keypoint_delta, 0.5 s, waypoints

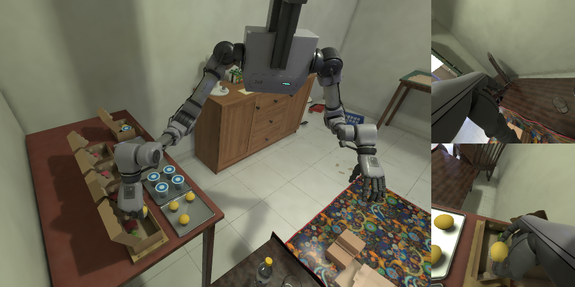R -239 670 488, -9 97 23, 17 24 -96, 23, tips 15 20 124, 23 71 125, 5 43 70, -11 40 63, -27 38 57. L 590 626 585, -1 98 -18, 6 18 98, 96, tips 15 12 123, 26 -105 124, 5 -106 125, -16 -106 122, -40 -102 103. Base. Camera 1583, 3 59 81, 100 -5 0

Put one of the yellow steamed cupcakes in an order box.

R502559500501502495499500504t500502500i500497500m500500501r500500500l500500501
